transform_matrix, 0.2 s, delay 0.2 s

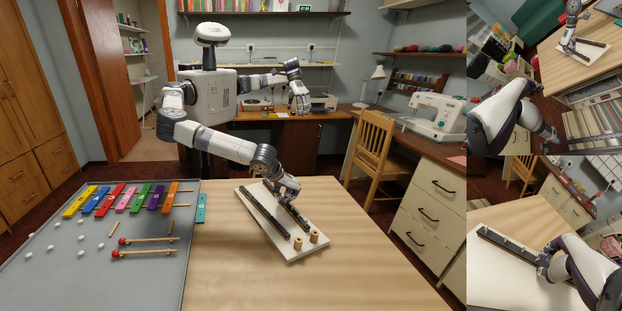R 659 -155 42, -3 1 -100, 42 91 -1, 11, tips 14 32 125, 24 58 125, 6 59 125, -10 43 56, -22 42 51. L 450 200 268, 0 0 -100, -88 48 0, 96, tips 15 12 123, 21 -106 124, 4 -106 125, -13 -107 122, -28 -104 102. Base. Camera 982 -706 533, -65 61 -45, 68 73 -1
right matrix: -0.907 0.421 -0.031 0.659 0.421 0.907 0.006 -0.155 0.031 -0.008 -1.000 0.042; gripper: 0.011; thumb: 0.014 0.032 0.125; index: 0.024 0.058 0.125; middle: 0.006 0.059 0.125; ring: -0.010 0.043 0.056; little: -0.022 0.042 0.051
left matrix: -0.478 -0.879 0.002 0.450 -0.879 0.478 0.002 0.200 -0.002 -0.001 -1.000 0.268; gripper: 0.096; thumb: 0.015 0.012 0.123; index: 0.021 -0.106 0.124; middle: 0.004 -0.106 0.125; ring: -0.013 -0.107 0.122; little: -0.028 -0.104 0.102
base: 0.000 0.000 0.000

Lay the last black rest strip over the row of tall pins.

right matrix: -0.907 0.421 -0.031 0.659 0.421 0.907 0.005 -0.155 0.031 -0.008 -0.999 0.042; gripper: 0.021; thumb: 0.014 0.026 0.125; index: 0.024 0.065 0.125; middle: 0.006 0.065 0.125; ring: -0.010 0.042 0.056; little: -0.021 0.041 0.051
left matrix: -0.477 -0.879 0.001 0.450 -0.879 0.477 0.002 0.200 -0.002 0.000 -1.000 0.267
